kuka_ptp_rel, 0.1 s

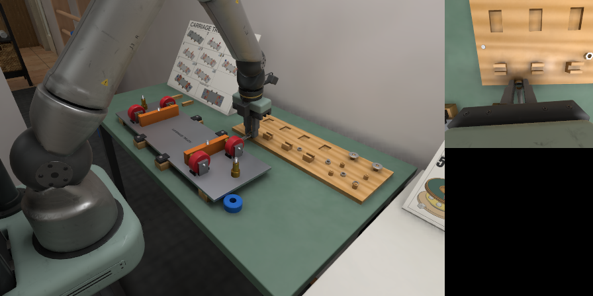R joints 10 32 19 107 -18 37 15, 560 49 4, 12 1 -99, 8 -100 0, 18. Torso joints 476. Base. Camera 27 -465 423, 53 65 -55, 78 -62 1

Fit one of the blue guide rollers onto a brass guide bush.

PTP_REL {A1 0.43, A2 -0.04, A3 1.24, A4 0.54, A5 -0.49, A6 -0.06, A7 -2.79}
GRIP(10.5)
